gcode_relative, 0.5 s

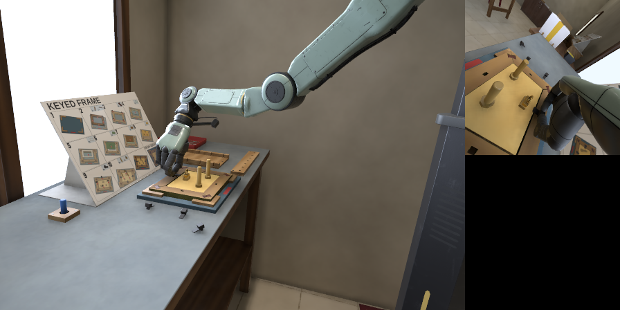R 567 389 24, 9 9 -99, -70 71 0, 2, tips 22 40 128, 24 68 131, 8 54 76, -14 51 68. Base. Camera -340 678 374, 84 -47 -28, -47 -88 7

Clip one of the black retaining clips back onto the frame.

G91 G1 X0.3 Y-0.6 Z-5.6 A0.0 B0.0 C0.0 S0.0
